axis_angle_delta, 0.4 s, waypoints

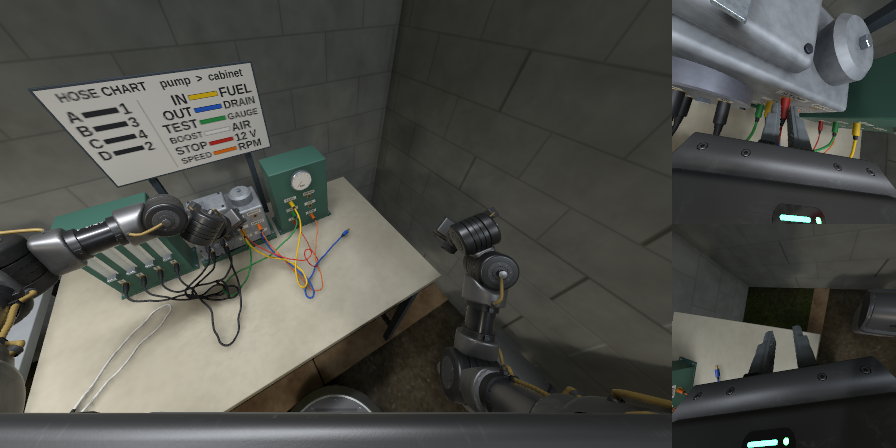R 545 -338 188, 57 -23 -79, -60 -77 -21, 25. L 624 326 160, 68 2 -73, 46 -79 40, 11. Base. Head 0 48. Camera 126 -1 717, 67 0 -74, 0 -100 0

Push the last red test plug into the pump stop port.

right position: 0.2 0.1 -0.1; rotation: -0.40 0.92 0.01 0.1
left position: 0.4 0.2 0.1; rotation: -0.86 0.15 0.49 0.6; gripper: 0.0
base: 0.0 0.0 0.0
